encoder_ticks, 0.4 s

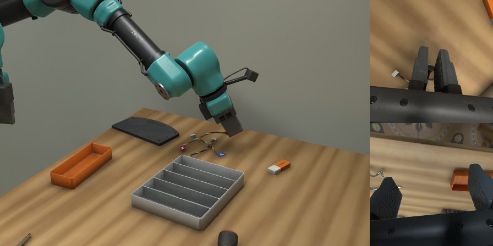R joints -17 17 138 -34 36 47, 425 -194 969, 0 0 -100, 0 100 0, 94. L joints -13 66 65 -56 36 -118, 888 92 882, 49 10 -87, 20 -98 0, 13. Camera 918 -955 1352, -13 91 -40, 99 15 2
1849,2241,3617,1666,2461,2579,94,1899,2796,2791,1413,2463,706,13

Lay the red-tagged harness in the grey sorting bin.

1849,2241,3617,1666,2461,2579,94,1841,2793,2738,1501,2449,520,0
